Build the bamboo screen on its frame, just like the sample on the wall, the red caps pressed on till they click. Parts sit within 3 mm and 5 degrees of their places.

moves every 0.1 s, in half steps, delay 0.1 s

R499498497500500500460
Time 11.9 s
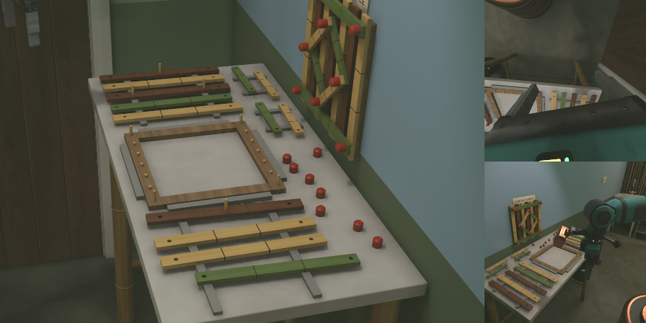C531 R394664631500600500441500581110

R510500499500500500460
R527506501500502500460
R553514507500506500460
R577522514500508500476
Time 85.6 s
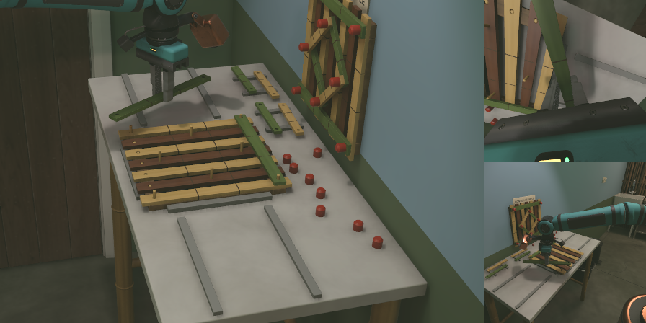C531 R464698631500600500423500563023

R490498432500454500500
R492496433500454500500
R492498433499456502500
R490496432500454500500
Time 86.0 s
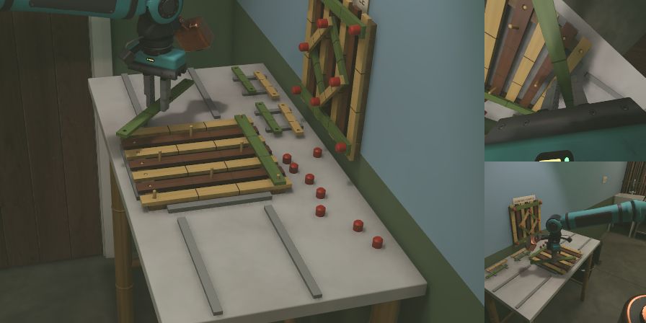C531 R463698620500600500408500539023

R490498432500454500500
R489496430500454500500
R490496428498454499500
R491498423498456499500
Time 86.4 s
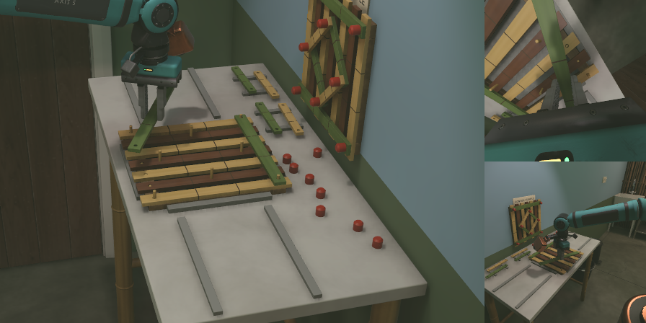C531 R461697608500600500401500513023

R488496420500454500500
R488496424499458502500
R489496430499464502500
R492498445500472500500
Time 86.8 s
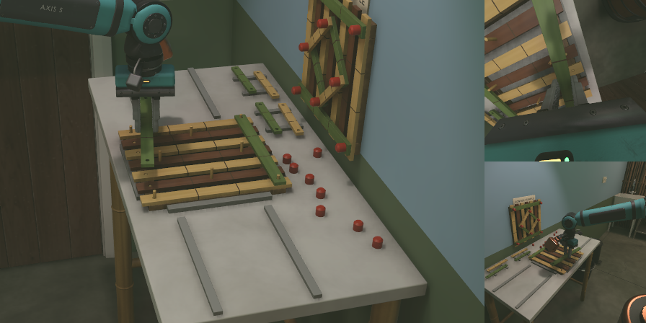C531 R459697595500600500401500485023

R493498459500482500500
R495498476500488500500
R497498489
R498498495
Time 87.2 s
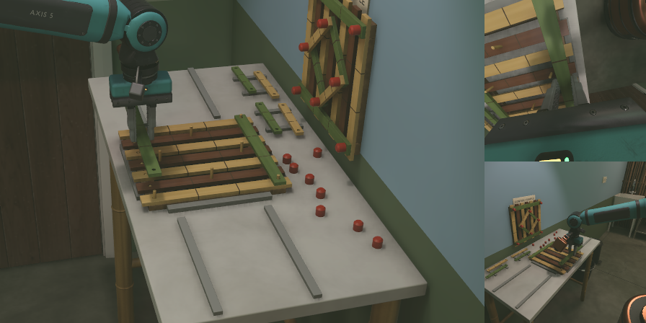C531 R458697588500600500404500472023

hold
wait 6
R497498501
hold
hold
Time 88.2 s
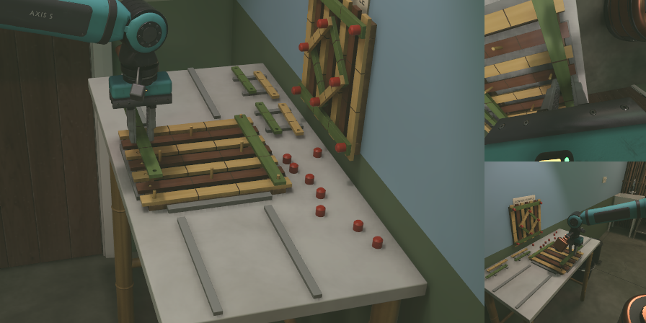C531 R458697587500600500404500471023

hold
R498524499
R498548499
R498558499
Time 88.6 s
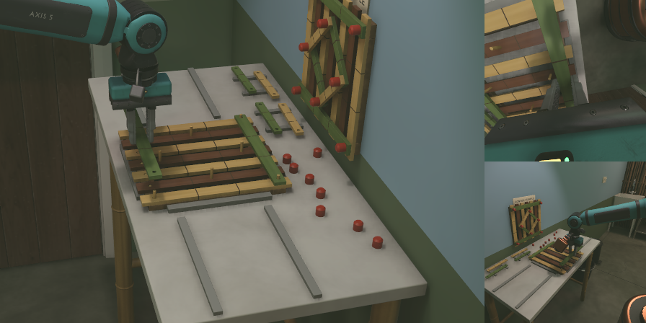C531 R458699587500600500404500471023

R498546499
R498530499
R498522499
R500518500
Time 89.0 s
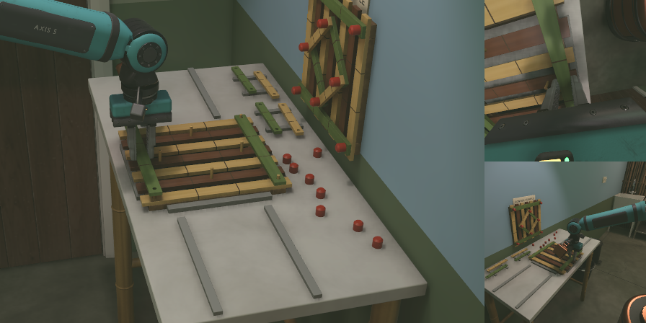C531 R458708587500600500404500471023

R498514499
R498508499
hold
hold
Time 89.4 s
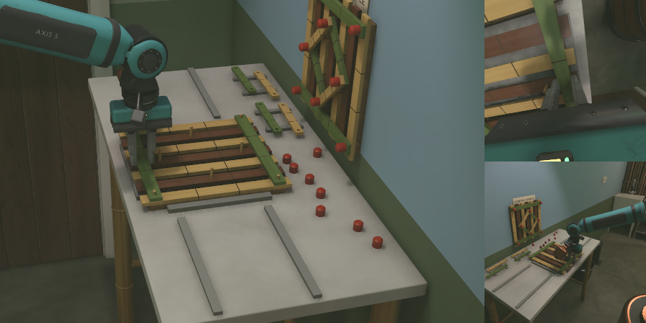C531 R458710587500600500404500471023

R498498499500500500510
R498498499500500500506
hold
hold
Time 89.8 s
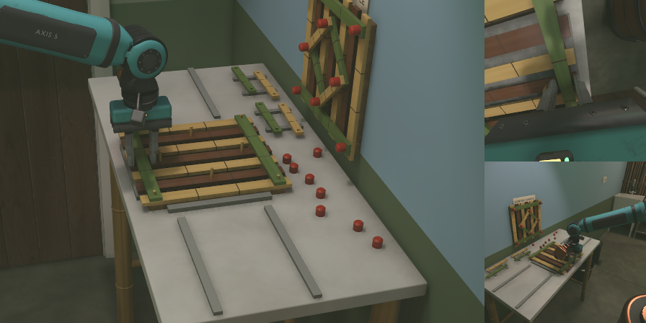C531 R458710587500600500404500471033

R500494500
R500480500
R501460503
R511440513
R528430527499500497500
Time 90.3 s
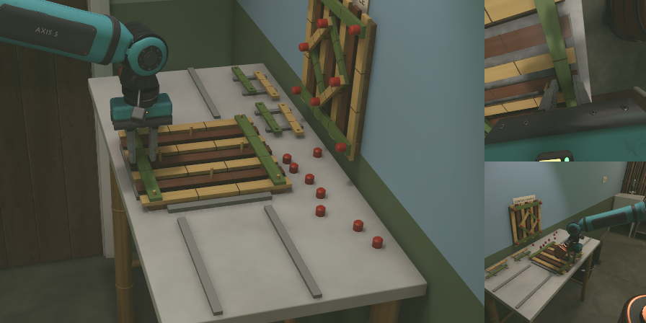C531 R458708587500600500404500471029

R558442551
R580462573500500496500
R596484587
R600494591502500497500
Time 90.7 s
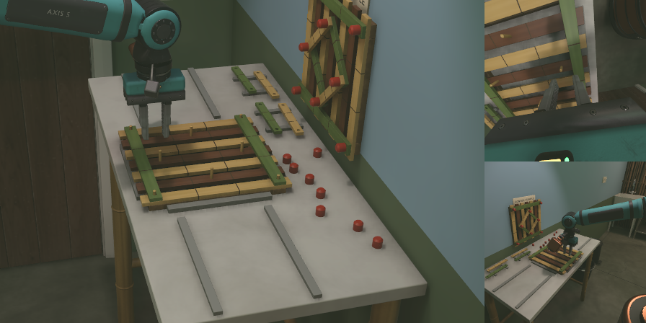C531 R466698594501600500404501471029

R600498591503500495500
R600498591
R600498591501500494500
R603498591501500494500
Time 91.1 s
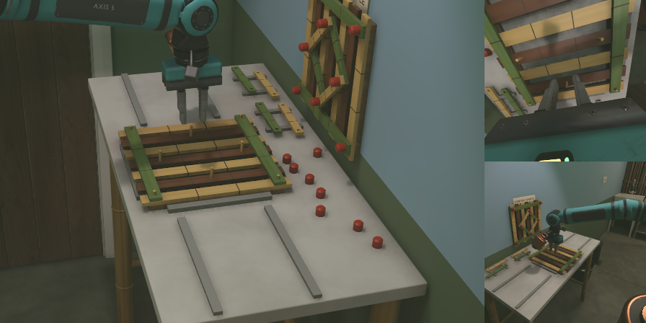C531 R484697610503600501404503471029

R602500592
R600500591503500495500
R600502591503500495500
R597506588
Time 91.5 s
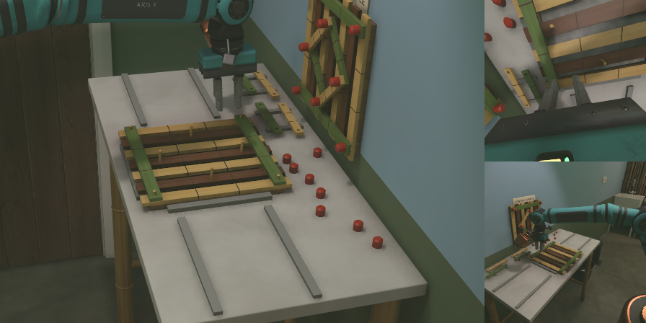C531 R502697626505600501404505471029

R587512577500500496500
R569520560500500496500
R545522539
R525518521
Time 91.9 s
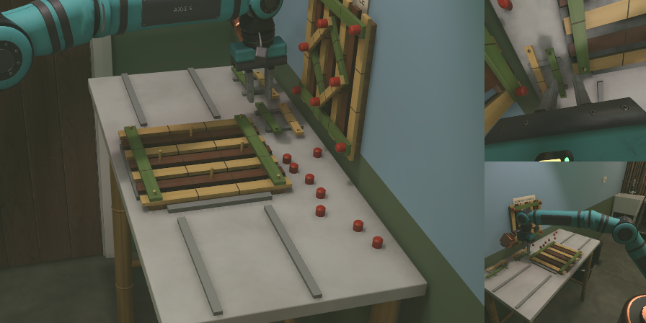C531 R517700640507600501404507472029

R511512509
hold
hold
hold
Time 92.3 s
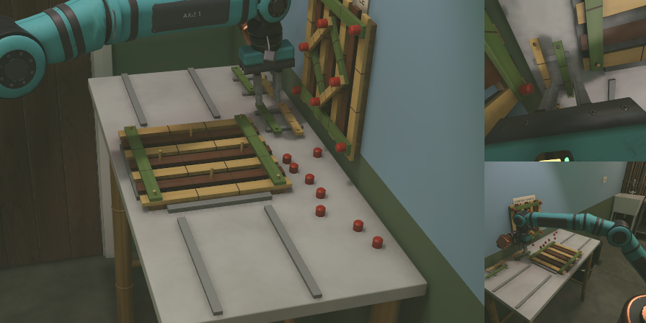C531 R521703642508600502405508472029

R498512499
R500526500
R502540501
R502544501
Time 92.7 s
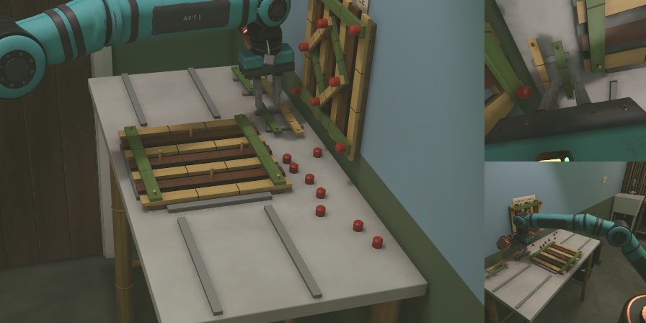C531 R521706642508600502405508471029

R503540499
R501532498
R501518498
hold
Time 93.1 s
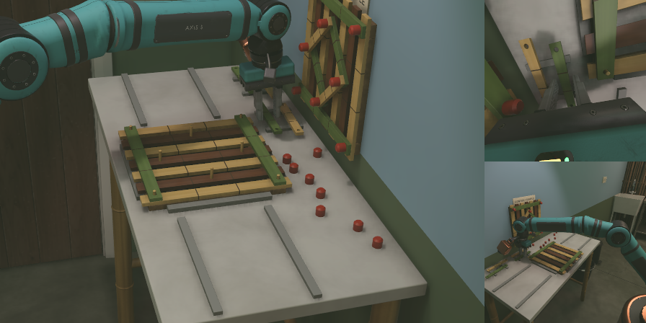C531 R522713643508600502405509472029

R498500499
hold
hold
R498498499500500500471
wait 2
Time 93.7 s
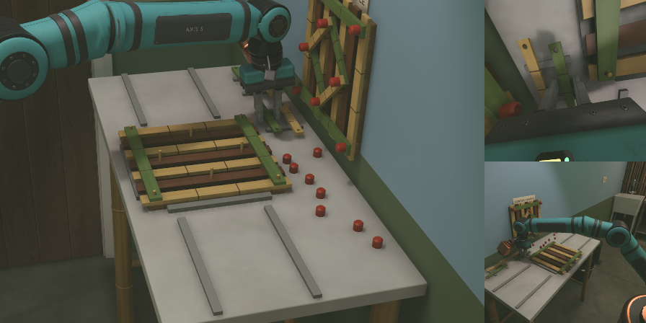C531 R522713643508600502405509472028

hold
R498488499
R496472500
R493446496500502500500
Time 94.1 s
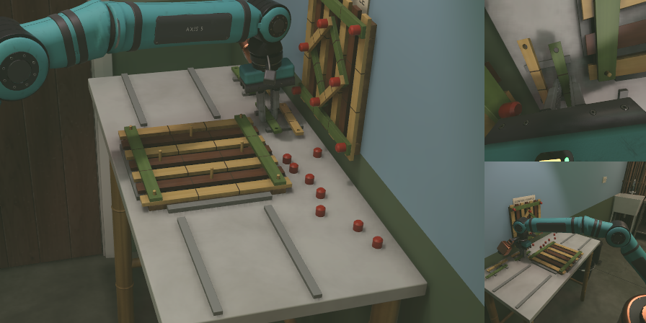C531 R522713643508600502405508472017

R488422489500506500500
R480418466502516501500
R470432432501528503500
R462456405501538503500
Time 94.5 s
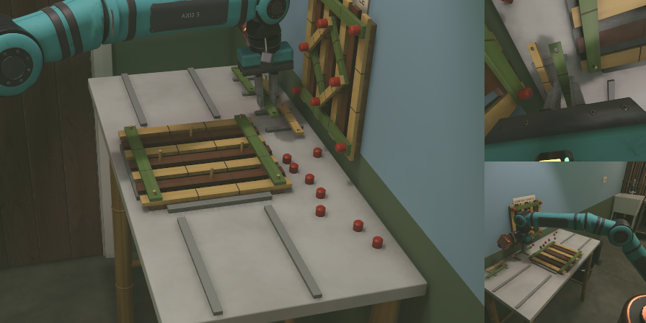C531 R519701640508600502403508477017

R457478393500542504500
R457490393500542504500
R460496397500544504500
R462496398498544503500
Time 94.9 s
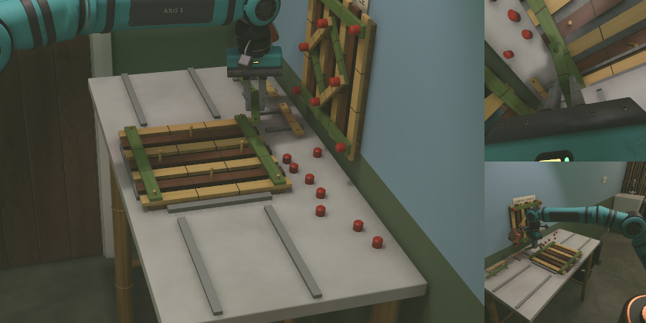C531 R513698622506600500400506501017

R461496399500544504500
R460498397501544503500
R457502393501544503500
R458508396501540503500
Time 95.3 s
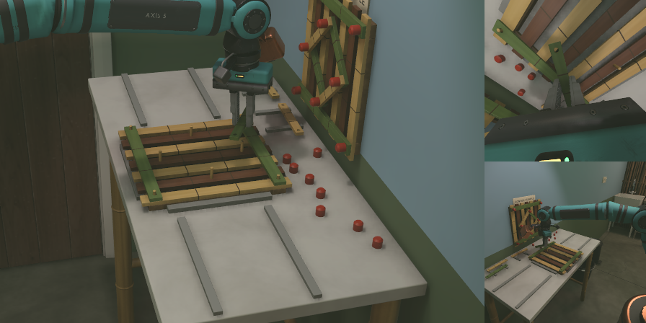C531 R506698605504600500404504528017

R464514410501534503500
R474518432499524502500
R484520459499516502500
R490516481
